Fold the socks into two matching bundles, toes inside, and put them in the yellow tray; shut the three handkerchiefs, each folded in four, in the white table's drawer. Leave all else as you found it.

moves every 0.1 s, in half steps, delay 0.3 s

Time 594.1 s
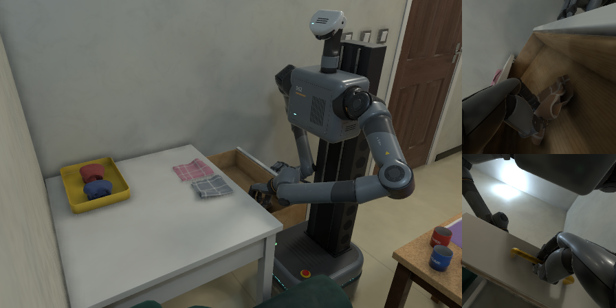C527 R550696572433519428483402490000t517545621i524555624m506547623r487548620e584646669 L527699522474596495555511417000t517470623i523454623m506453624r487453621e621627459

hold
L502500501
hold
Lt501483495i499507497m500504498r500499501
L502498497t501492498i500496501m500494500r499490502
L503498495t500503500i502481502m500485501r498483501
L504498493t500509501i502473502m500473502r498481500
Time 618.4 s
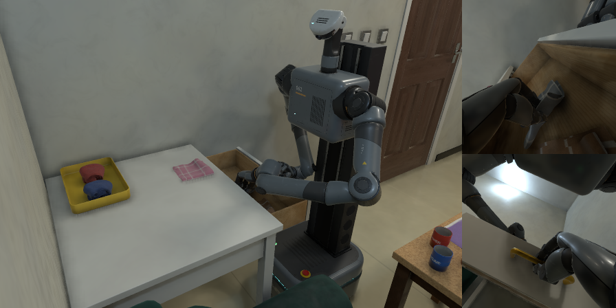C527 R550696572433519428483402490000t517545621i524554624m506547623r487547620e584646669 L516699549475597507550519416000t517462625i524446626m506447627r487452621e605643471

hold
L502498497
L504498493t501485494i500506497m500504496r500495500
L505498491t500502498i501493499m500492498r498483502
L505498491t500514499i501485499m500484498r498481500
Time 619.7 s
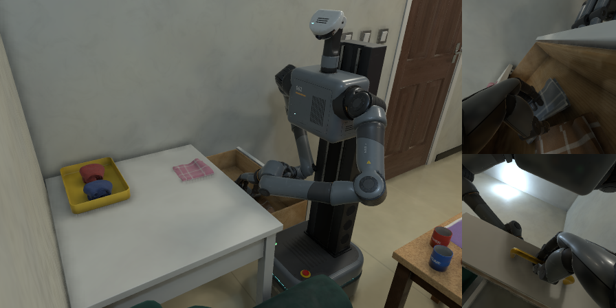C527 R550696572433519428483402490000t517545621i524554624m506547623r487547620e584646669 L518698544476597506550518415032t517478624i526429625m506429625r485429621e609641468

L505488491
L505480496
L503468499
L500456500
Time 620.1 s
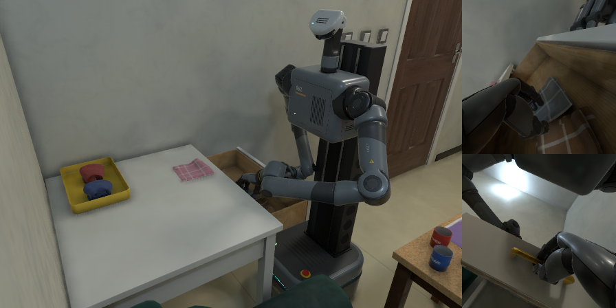C527 R550696572433519428483402490000t517545621i524554624m506547623r487547620e584646669 L520697541476597506550518415032t517477624i526429625m506429625r485429621e611639466

L500444500e492476483
L502436501e490472482
L502434501e491474485
L502434501e492476486
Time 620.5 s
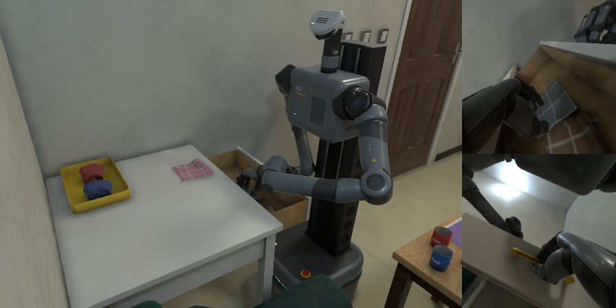C527 R550696572433519428483402490000t517545621i524554624m506547623r487547620e584646669 L520689541476597506550518415032t517477624i526429625m506429625r485429621e610636464

L500434500e490476486
L502434501
L502434501
L502438501
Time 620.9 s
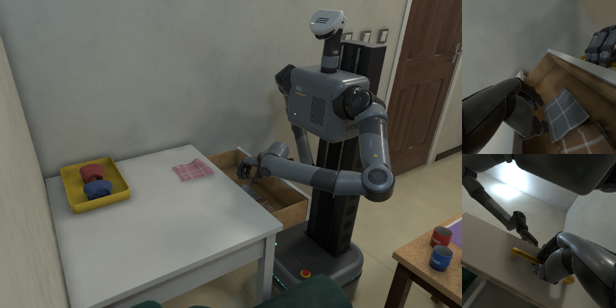C527 R550696572433519428483402490000t517545621i524554624m506547623r487547620e584646669 L520674541476597506550517415031t517477624i526429625m506429625r485429621e608630461

L500462500
L500488500
hold
hold
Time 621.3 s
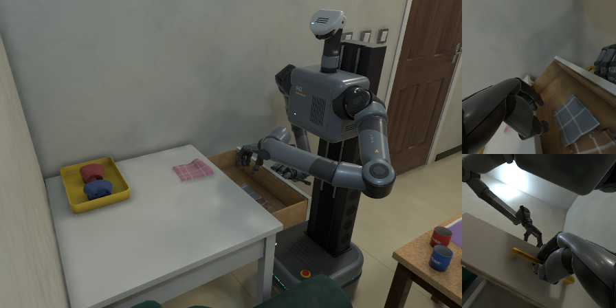C527 R550696572433519428483402490000t517545621i524554624m506547623r487547620e584646669 L520662541476597506550517415031t517477624i526429625m506429625r485429621e606626459

L483492504501502498500t500506500i500495500m500495500r500495500
L463484507500502496500i501494500m500494500r499494500
L440480513498502492500
L425478515496502491500
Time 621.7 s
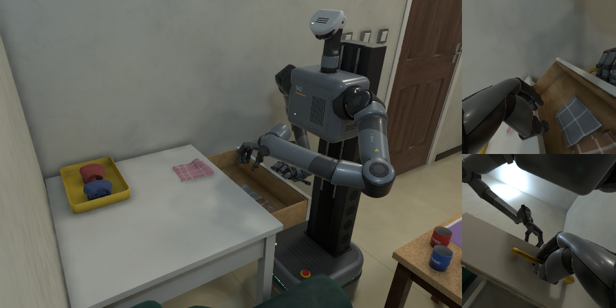C527 R550696572433519429483402490000t517545621i524554624m506547623r487547620e584646669 L518660541476597506550517415033t517478624i526428625m506428625r485428621e604626459

L418478515496502491500
L417482517496502491500t500501500
L416488518496502491500
L414494517495502492500
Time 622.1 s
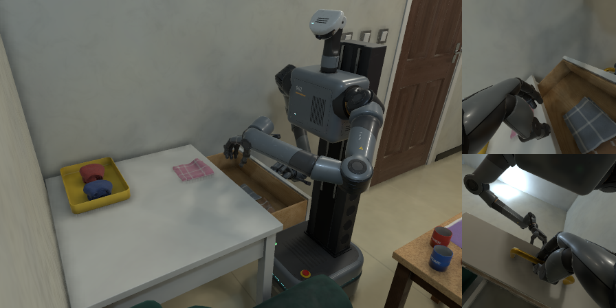C527 R550696572433519428483402490000t517545621i524554624m506547623r487547620e584646669 L505656543482598505549513414043t517483624i526423625m506423625r485423621e591625462

L414500517496502495500
L416502518496502495500
L416506518496502495500
L417510520497502493500
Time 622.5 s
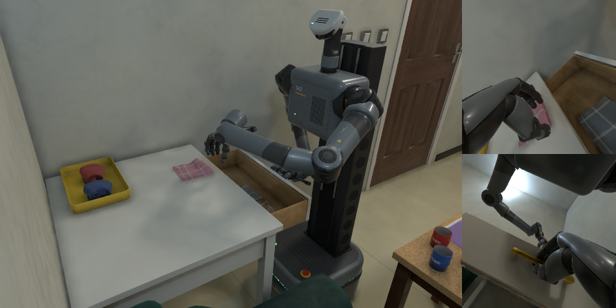C527 R550696572433519429483402490000t517545621i524554624m506547623r487547620e584646669 L484655547491600502548506412044t517483624i526423625m506423625r485423621e567621475

L423524518499502494500
L434536516498502496500
L457542509
L479540504
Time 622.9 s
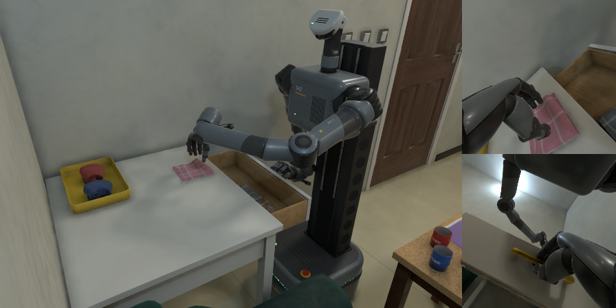C527 R550696572433519429483402490000t517545621i524554624m506547623r487547620e584646669 L466658552497600500546501411044t517483624i526423625m506423625r485423621e553616491

L491526499
hold
hold
hold
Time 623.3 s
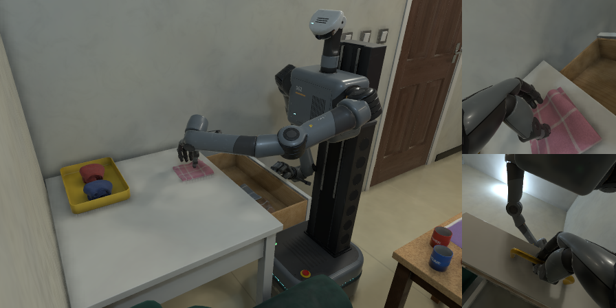C527 R550696572433519429483402490000t517545621i524554624m506547623r487547620e584646669 L460665553498600499546500411044t517483624i526423625m506423625r485423621e549616499

L501510498
L501532498
L502536501
L502518501
L502506501
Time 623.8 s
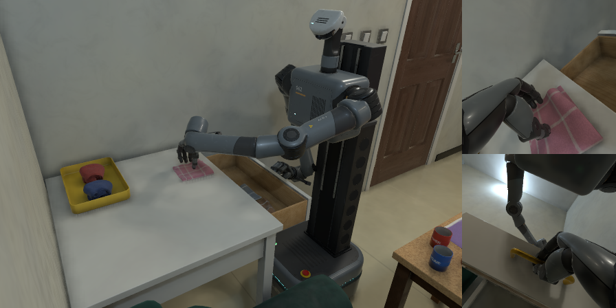C527 R550696572433519428483402490000t517545621i524554624m506547623r487547620e584646669 L460667553497600499546500411044t517483624i526423625m506423625r485423621e550618500

hold
L501502498
hold
hold
